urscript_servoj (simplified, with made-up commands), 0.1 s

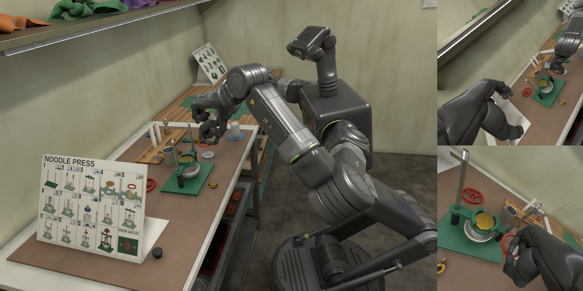R joints 110 30 -92 116 65 -103 110, 490 -105 137, 1 1 -100, 88 -48 1, 0, tips 18 36 107, 20 52 108, 7 45 65, -10 42 58, -22 41 52. L joints 128 69 -72 108 111 -74 7, 440 236 384, 22 -20 -96, -71 64 -30, 66, tips 15 -6 124, 24 -87 125, 7 -88 125, -10 -41 66, -21 -39 60. Torso joints 187. Base. Camera 352 997 736, 8 -87 -48, -99 -4 -10
right: servoj([1.9180, 0.5269, -1.6040, 2.0223, 1.1317, -1.7962, 1.9241])
right: rq_move(255)
right: set_thumb([0.018, 0.036, 0.107])
right: set_index([0.020, 0.052, 0.108])
right: set_middle([0.007, 0.045, 0.065])
right: set_ring([-0.010, 0.042, 0.058])
right: set_little([-0.022, 0.041, 0.052])
left: servoj([2.2273, 1.2033, -1.2522, 1.8890, 1.9401, -1.2887, 0.1290])
left: rq_move(79)
left: set_thumb([0.015, -0.006, 0.124])
left: set_index([0.024, -0.087, 0.125])
left: set_middle([0.007, -0.088, 0.125])
left: set_ring([-0.010, -0.041, 0.066])
left: set_little([-0.021, -0.039, 0.060])
set_torso([0.187])
set_base([0.000, 0.000, 0.0000])

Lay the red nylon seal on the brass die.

right: servoj([1.9372, 0.3694, -1.6445, 1.8092, 1.1524, -1.7601, 1.9039])
right: set_thumb([0.018, 0.040, 0.104])
right: set_index([0.020, 0.047, 0.105])
left: servoj([2.2250, 1.2035, -1.2532, 1.8904, 1.9393, -1.2859, 0.1293])
set_base([0.000, 0.000, 0.0003])
